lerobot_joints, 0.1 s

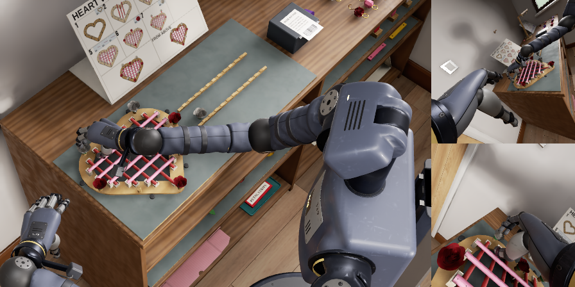R joints 27 18 -24 83 -15 -56 48, 688 -261 61, 37 -13 -92, 87 -29 39, 38, tips 15 20 124, 24 74 125, 6 73 125, -10 40 66, -22 39 60. L joints 71 18 -46 45 108 -82 -70, 659 71 248, -2 -41 -91, -5 91 -40, 96, tips 15 12 123, 21 -106 124, 4 -106 125, -13 -107 122, -28 -104 102. Torso joints 707. Camera 296 711 1621, 3 -56 -83, -99 -14 5
{"right_j1.pos": 27.3, "right_j2.pos": 18.2, "right_j3.pos": -24.3, "right_j4.pos": 82.9, "right_j5.pos": -14.6, "right_j6.pos": -56.5, "right_j7.pos": 48.2, "right_grip.pos": 40, "right_thumb_x.pos": 14.9, "right_thumb_y.pos": 20.1, "right_thumb_z.pos": 124.2, "right_index_x.pos": 23.8, "right_index_y.pos": 73.9, "right_index_z.pos": 125.1, "right_middle_x.pos": 6.3, "right_middle_y.pos": 73.0, "right_middle_z.pos": 125.4, "right_ring_x.pos": -9.7, "right_ring_y.pos": 40.1, "right_ring_z.pos": 66.0, "right_little_x.pos": -21.6, "right_little_y.pos": 38.9, "right_little_z.pos": 59.6, "left_j1.pos": 70.9, "left_j2.pos": 17.9, "left_j3.pos": -46.2, "left_j4.pos": 44.7, "left_j5.pos": 108.0, "left_j6.pos": -81.5, "left_j7.pos": -69.7, "left_grip.pos": 100, "left_thumb_x.pos": 15.1, "left_thumb_y.pos": 12.0, "left_thumb_z.pos": 123.1, "left_index_x.pos": 21.1, "left_index_y.pos": -105.7, "left_index_z.pos": 124.2, "left_middle_x.pos": 4.0, "left_middle_y.pos": -106.2, "left_middle_z.pos": 125.3, "left_ring_x.pos": -12.5, "left_ring_y.pos": -106.9, "left_ring_z.pos": 121.5, "left_little_x.pos": -28.1, "left_little_y.pos": -104.4, "left_little_z.pos": 102.2, "t1.pos": 707.5}

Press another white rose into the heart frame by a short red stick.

{"right_j1.pos": 27.2, "right_j2.pos": 18.9, "right_j3.pos": -23.4, "right_j4.pos": 86.3, "right_j5.pos": -13.3, "right_j6.pos": -60.1, "right_j7.pos": 47.0, "right_grip.pos": 41, "right_thumb_x.pos": 15.1, "right_thumb_y.pos": 19.6, "right_thumb_z.pos": 124.2, "right_index_x.pos": 23.7, "right_index_y.pos": 74.3, "right_index_z.pos": 125.1, "right_middle_x.pos": 6.5, "right_middle_y.pos": 73.6, "right_middle_z.pos": 126.4, "right_ring_x.pos": -9.7, "right_ring_y.pos": 40.0, "right_ring_z.pos": 65.6, "right_little_x.pos": -21.2, "right_little_y.pos": 39.1, "right_little_z.pos": 59.0, "left_j1.pos": 70.8, "left_j2.pos": 18.2, "left_j3.pos": -46.2, "left_j4.pos": 45.4, "left_j5.pos": 108.0, "left_j6.pos": -81.4, "left_j7.pos": -69.4, "left_grip.pos": 100, "left_thumb_x.pos": 15.1, "left_thumb_y.pos": 12.0, "left_thumb_z.pos": 123.1, "left_index_x.pos": 21.1, "left_index_y.pos": -105.7, "left_index_z.pos": 124.2, "left_middle_x.pos": 4.0, "left_middle_y.pos": -106.2, "left_middle_z.pos": 125.3, "left_ring_x.pos": -12.5, "left_ring_y.pos": -106.9, "left_ring_z.pos": 121.5, "left_little_x.pos": -28.1, "left_little_y.pos": -104.4, "left_little_z.pos": 102.2, "t1.pos": 707.5}
